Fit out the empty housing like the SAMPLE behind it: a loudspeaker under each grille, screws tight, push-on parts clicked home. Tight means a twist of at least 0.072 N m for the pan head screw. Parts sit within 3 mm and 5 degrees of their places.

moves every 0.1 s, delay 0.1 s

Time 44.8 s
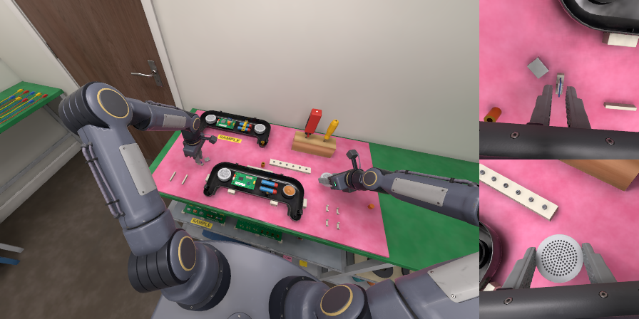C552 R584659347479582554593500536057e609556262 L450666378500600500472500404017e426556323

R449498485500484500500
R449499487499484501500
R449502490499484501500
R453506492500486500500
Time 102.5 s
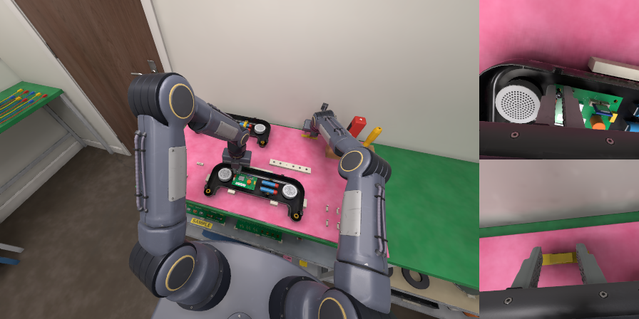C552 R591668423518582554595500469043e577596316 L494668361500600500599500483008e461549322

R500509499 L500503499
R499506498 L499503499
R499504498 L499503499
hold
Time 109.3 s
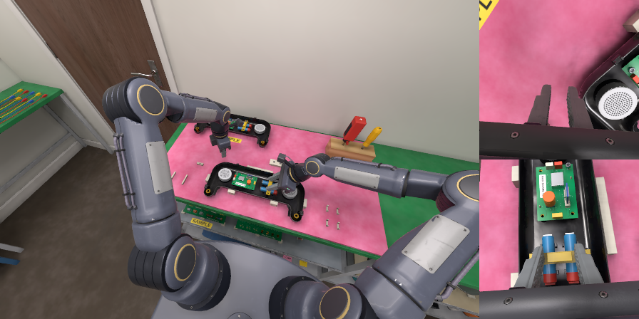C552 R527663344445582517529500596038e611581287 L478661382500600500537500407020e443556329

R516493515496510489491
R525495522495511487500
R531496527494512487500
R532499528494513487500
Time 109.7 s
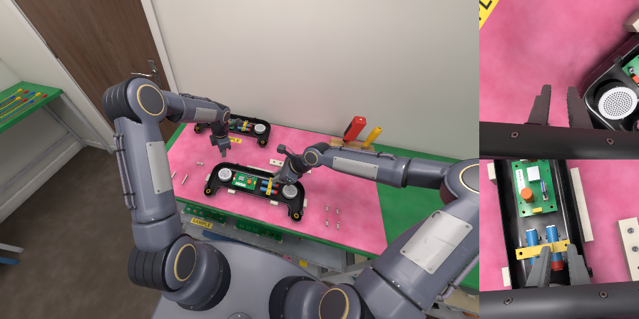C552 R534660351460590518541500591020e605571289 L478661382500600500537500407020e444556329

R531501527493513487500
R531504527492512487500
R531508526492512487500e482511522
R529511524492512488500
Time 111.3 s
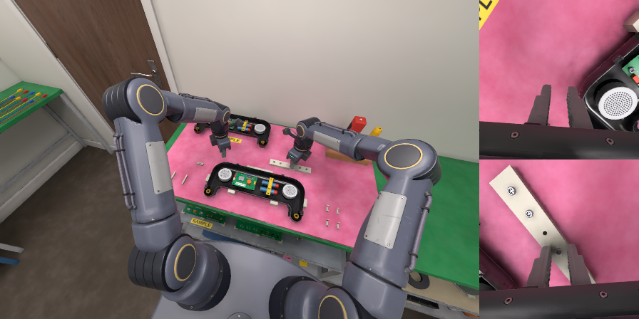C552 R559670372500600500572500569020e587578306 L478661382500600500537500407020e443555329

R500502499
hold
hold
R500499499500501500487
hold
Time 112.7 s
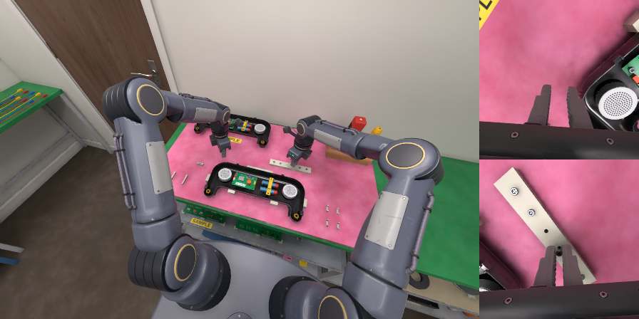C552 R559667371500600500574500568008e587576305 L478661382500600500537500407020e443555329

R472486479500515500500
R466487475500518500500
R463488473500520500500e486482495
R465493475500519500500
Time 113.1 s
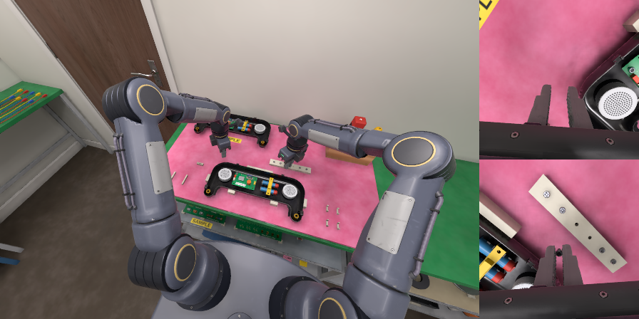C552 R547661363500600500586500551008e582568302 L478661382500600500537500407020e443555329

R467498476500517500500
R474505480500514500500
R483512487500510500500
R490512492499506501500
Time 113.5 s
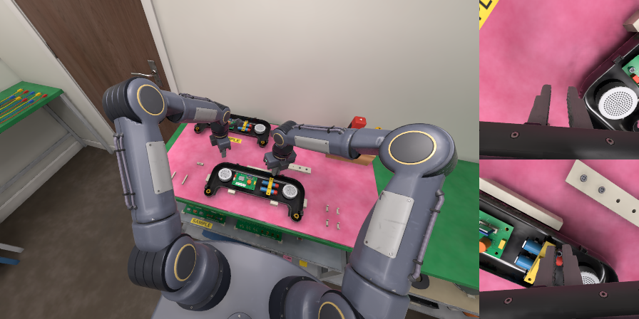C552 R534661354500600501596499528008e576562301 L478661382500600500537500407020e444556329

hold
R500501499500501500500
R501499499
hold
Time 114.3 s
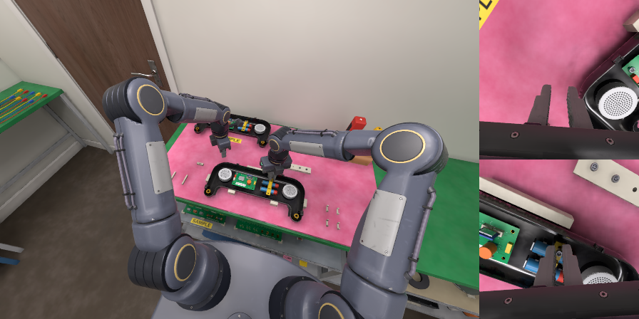C552 R531665352500600500598500522008e574563302 L478661382500600500537500407020e444556329

R500502499
R500503499
R500503499
hold
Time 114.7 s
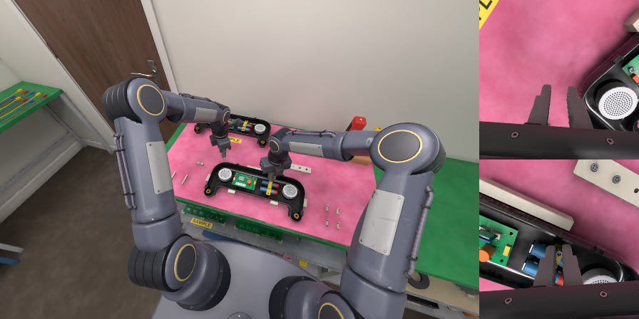C552 R531666353500600500598500522008e574564303 L478661382500600500537500407020e444556329

R500500499
hold
hold
R500500499500500500507
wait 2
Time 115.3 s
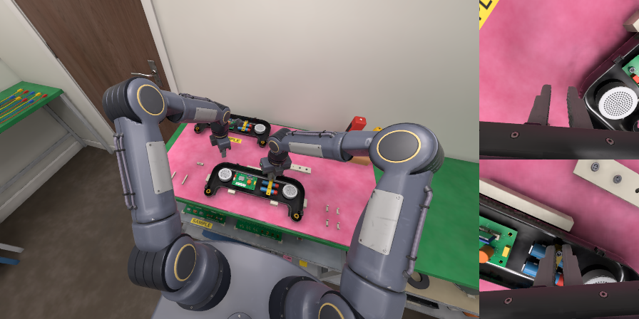C552 R531666353500600500598500522009e574564303 L478661382500600500537500407020e444556329

hold
R500495499
R500489499
R504486499501502500505 L505499498
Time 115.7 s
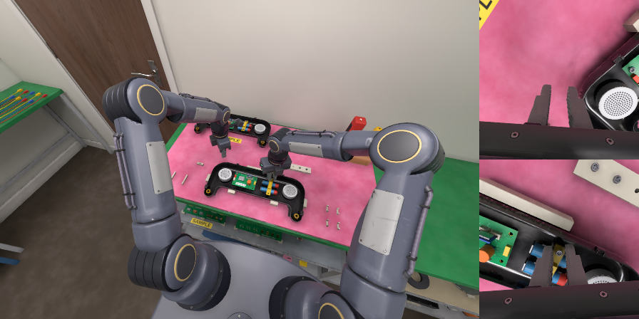C552 R531665352500600500598500522015e574564303 L478661382500600500537500407020e444556329

R511488498500507500500 L514500498500501500500
R522492497500513500500 L528502497500502500500
R534495497500517500500 L544504495500503500500
R540497497500519500500 L553503494500503500500
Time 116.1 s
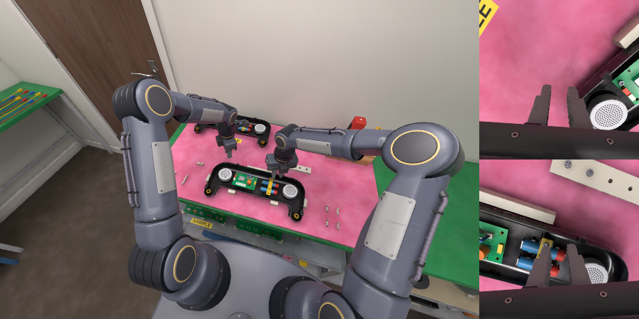C552 R538661352500600500600500509020e576560299 L487662381500600500535500406020e447556330

R542500496500519500500e520498487 L555503494500503500500
R541501496500519500500 L553504494500504500500
R541502496500519500500 L554504493500504500500
R541502497500519500500 L554504494501503500500
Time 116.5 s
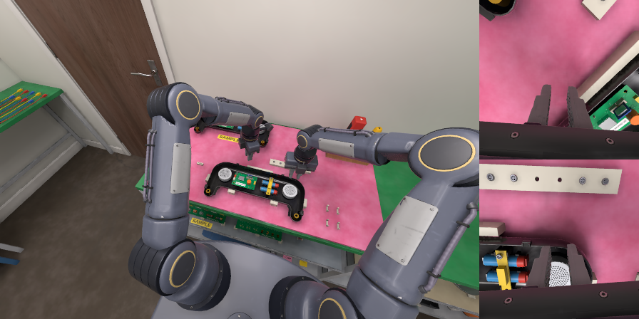C552 R556661351500600500598500479020e584558293 L510664379500600499530500405020e461561334

R541503496500519500500 L554504494501503500500
R540503497500519500500 L551504494500504499500
R540503497500519500500 L548503495500503499500
R538502497500519499500 L539503496500502500500
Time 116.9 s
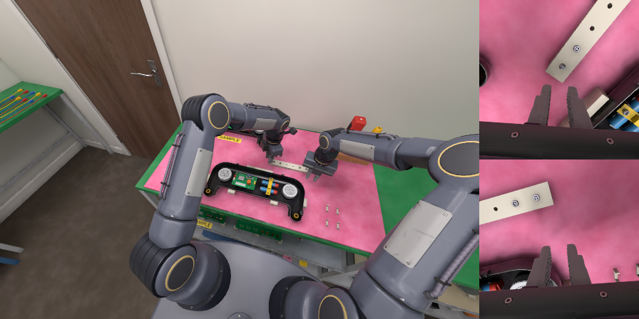C552 R576663349499600500586500449020e591558288 L536666376500600500525500403020e480570335

R536502497500518499500 L526502496500502500500
R529502497500516500500 L513501498
R520502498500513500500 L504499499
R511501498500509499500
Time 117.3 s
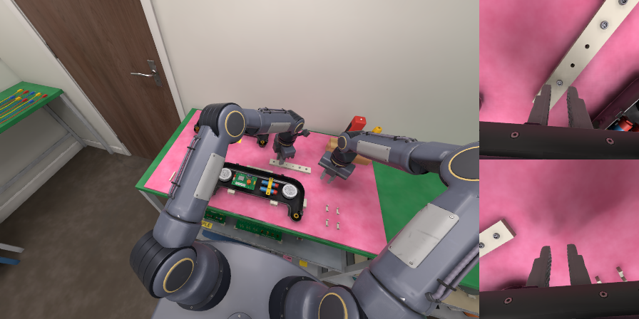C552 R588664349500600500572500431020e593558286 L543667376499600500523500403020e486573335

Re504502500 L499499500
hold
hold
hold
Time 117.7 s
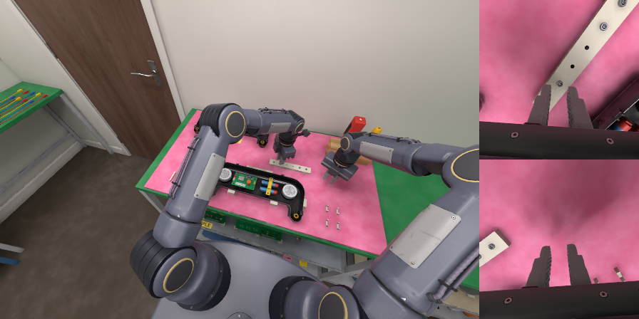C552 R590664348500600500569500427020e595559286 L544667376500600500523500403020e486573335

hold
hold
R498499499 L498499499
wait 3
L499504499
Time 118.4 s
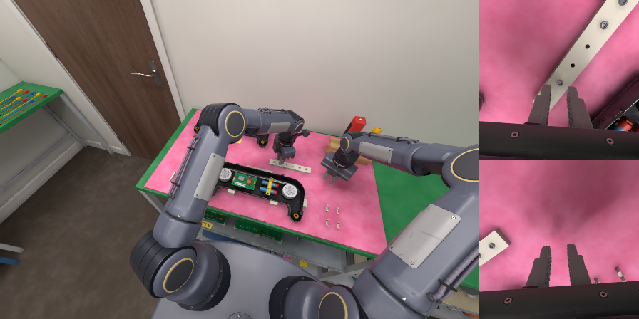C552 R590664348500600500569500427020e595559286 L543667376500600500523500403020e486573335

L499508499
L499509499
L500506499
L500504499
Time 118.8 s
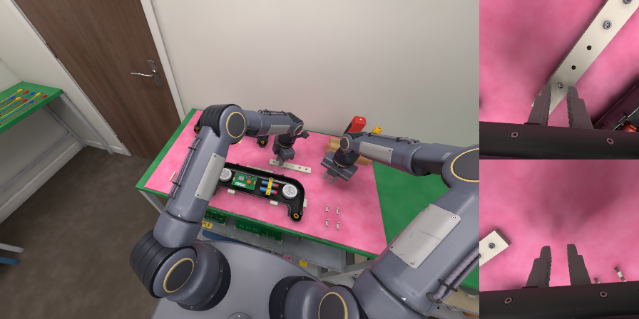C552 R590664348500600500569500427020e595559286 L543670376500600500523500403020e486574335

L499503499
hold
hold
L499499499500500500487
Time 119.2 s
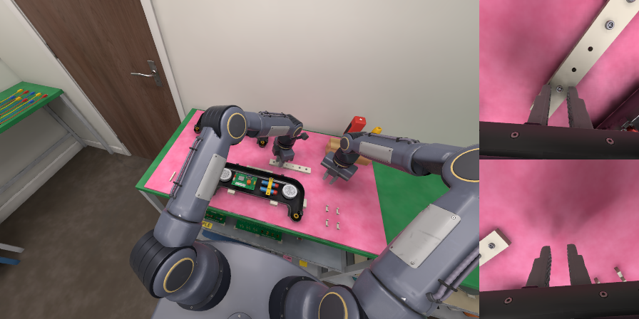C552 R590664348500600500569500427020e595559286 L543671375500600500523500403020e487575336

hold
hold
hold
hold
hold
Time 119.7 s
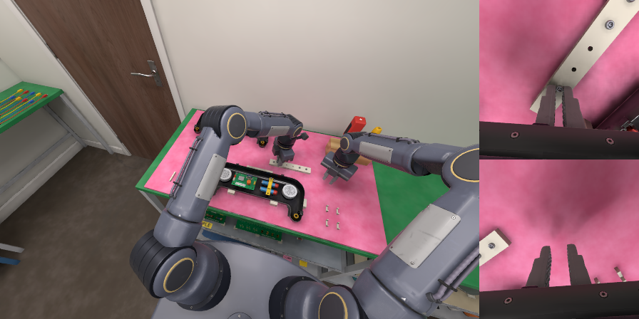C552 R590664348500600500569500427020e595559286 L543671375499600500523500403008e487575336

R498499500 L499498500
R494500505 L499491500
R488501512 L498484499
R480502522 L492484495500497499500
R473503530 L483488490500494500500e483484497
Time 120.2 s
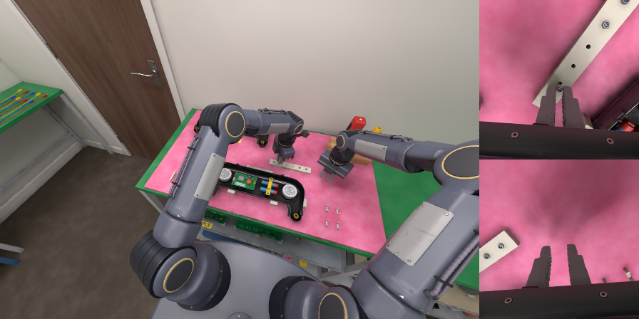C552 R586665352500600500569500427020e594560288 L543667375500600500523500403008e486573335

R472503531 L469488485500490500500
R474503528 L459487480500487500500
R480501520 L454487476500485500500
R487500512 L455489476500485500500
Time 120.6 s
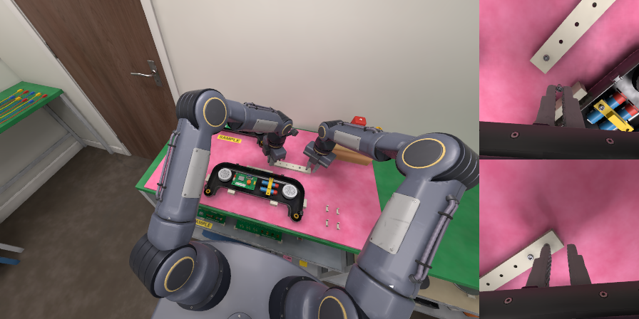C552 R575666365500600499569499427020e587566298 L529662368500600500539500408008e476562332

R495500505 L456491477500485500500
L456493477500485501500
L454498476499484501500
L455503476499485500500
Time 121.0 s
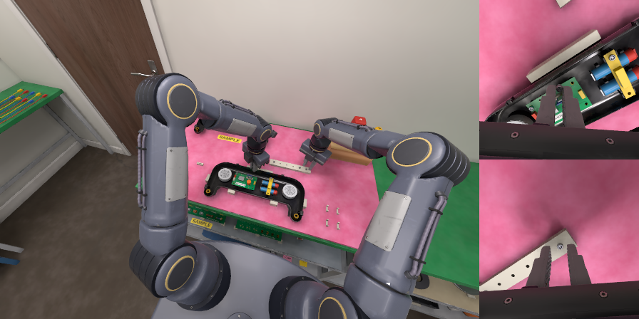C552 R574667368500600500569499427020e585568301 L509659358500600501559500419008e463550323

L458510478500486500500
L463514481500487500500
L473516486500491500500
L484515491500495501500
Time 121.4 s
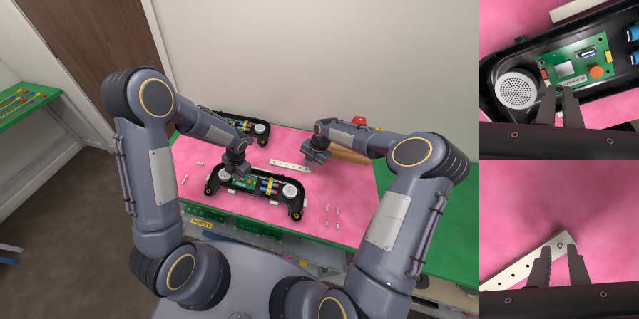C552 R574667368500600500569500427020e585568301 L492664350501600500575500433008e454544318

L492510495500497501500
hold
hold
hold
L500499499
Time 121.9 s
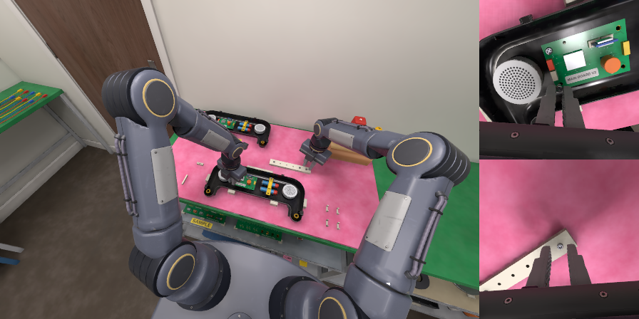C552 R574667368500600500569500427020e585568301 L489667348500600500577500436008e454545318

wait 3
R501504499 L500501499
R502509498 L501502498
R502509498 L501503498
R500506499 L500502499
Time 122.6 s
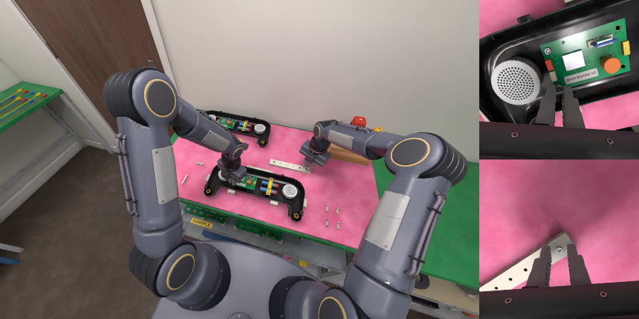C552 R574669367500600500569500427020e585569302 L489668348500600500577500436008e455545318

R500504499 L499503499
R500503499 L499503499
R500502499 L500502499
hold
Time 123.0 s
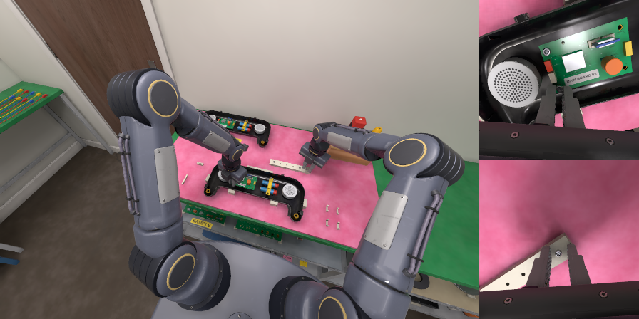C552 R574671367500600500569500427020e585570302 L489669348500600500577500436008e455546319

hold
hold
hold
L501500500
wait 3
R500500499500500500487 L501500500500500500507
hold
hold
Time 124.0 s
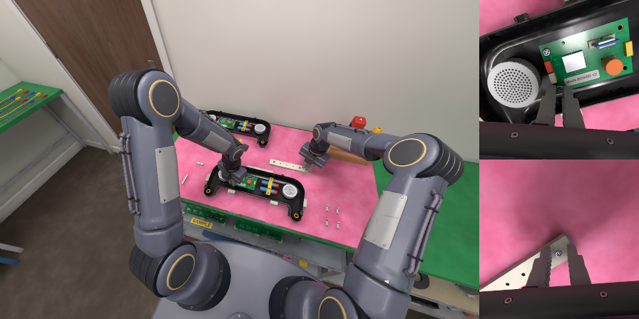C552 R574671368500600500569500427020e585570303 L489669348499600500577501436008e456546320

L501500499500500499500
hold
R500500498500500500500
R500495499 L500494499
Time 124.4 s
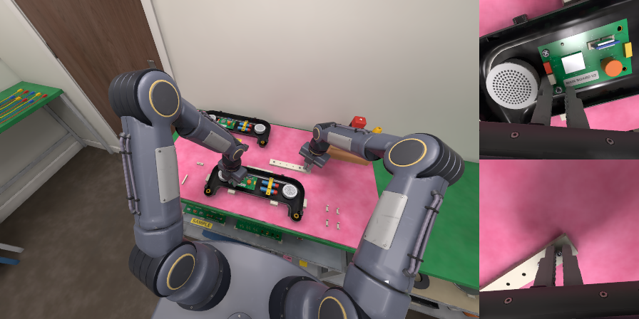C552 R574671368500600500569500427008e585570302 L490670348500600500577500436015e456546320

R500488499 L500487499
R496483497500499500500 L497484501500503500505
R489485492500496500500 L490487503500509500500
R479487486500492500500 L481490506500515500500
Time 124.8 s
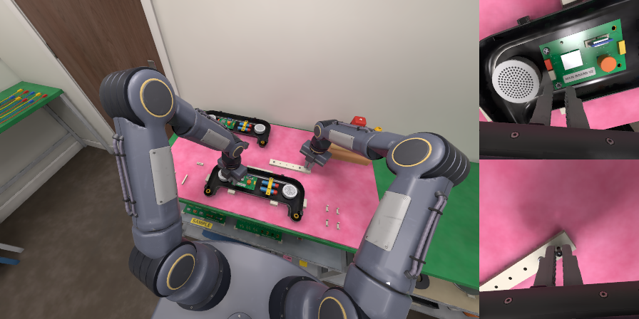C552 R574667367500600500569500428008e585568301 L489665348500600500576500435015e453544317

R469487479500488500500 L472492509500518500500
R462488474500485500500 L467493511500518500500
R460488473500485500500e493484490 L467495511500518500500
R461490472500485500500 L474497510500517500500
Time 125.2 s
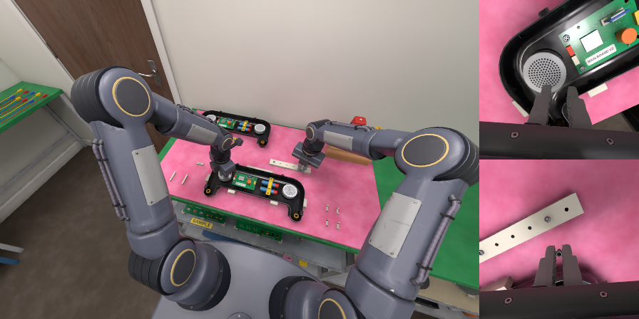C552 R561662359500600500580500440008e582560297 L479662352500600500557500418020e443544315

R462493473500485500500 L484499506500515500500
R461495472500484500500 L490500503501511500500
R461497473500485500500 L496500500501506500500
R464501474500486500500
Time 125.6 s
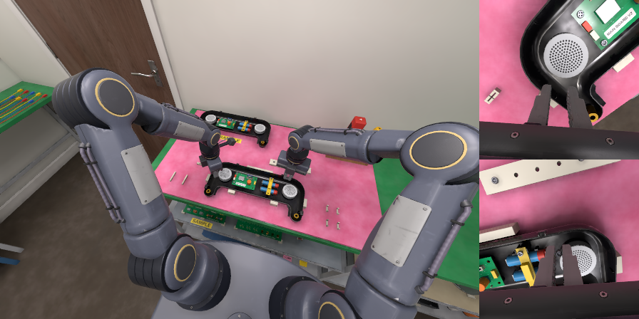C552 R544659347500600500592500461008e578554293 L470661356500600500538500407020e438544314

R465504475500486501500
R471508479500488501500
R481513486500492500500
R490512492499496500500
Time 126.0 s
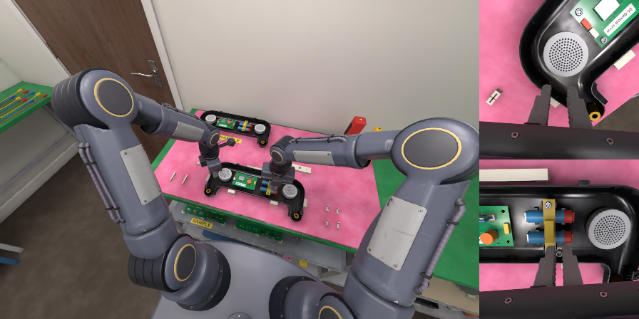C552 R529661337500600501598500480008e572552294 L470661356500600500536500407020e438544315

R496506496
hold
hold
hold
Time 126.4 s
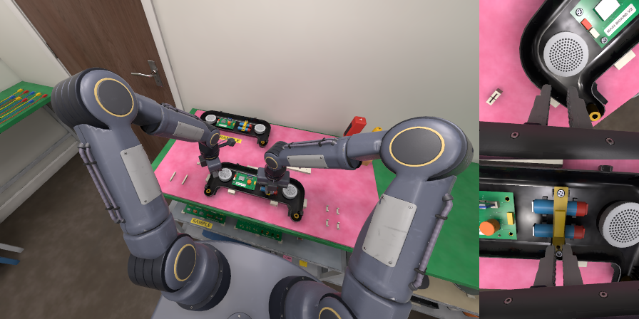C552 R526664336500600500599500484008e570554296 L470661356500600500536500407020e438544315

hold
R500501500
R500502501
R500503500
R500503499
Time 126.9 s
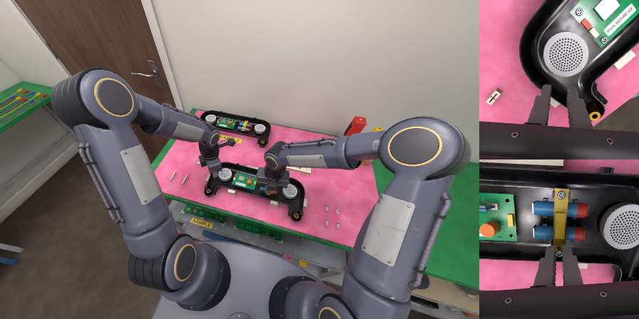C552 R526665336500600500599500484008e569554296 L470661356500600500536500407020e438544315

R500503499
R500503499
hold
hold
